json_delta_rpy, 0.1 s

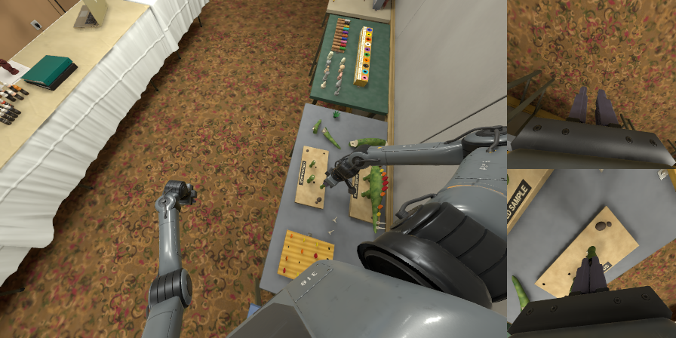R 200 -490 147, 0 1 -100, -13 99 1, 6. L 531 133 108, 1 -1 -100, 86 -50 1, 20. Base. Camera 206 -31 994, 30 -20 -93, -56 -83 0

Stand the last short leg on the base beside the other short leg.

{"right": {"position": {"x": 18.7, "y": -14.3, "z": 1.2}, "rotation": {"roll": -0.3, "pitch": 0.0, "yaw": 0.2}, "grip": 0.00}}
